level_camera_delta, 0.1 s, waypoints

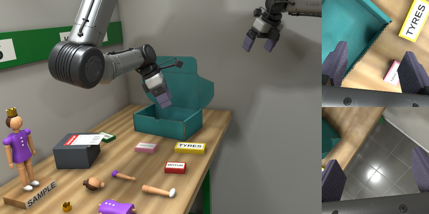R 359 141 1078, -28 89 36, 91 12 40, 94. L -1 291 958, 41 91 0, -6 2 -100, 72. Base. Camera 445, -2 31 95, 100 7 0

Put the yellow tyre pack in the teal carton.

R500500500 L536520450498513499500 B500500500
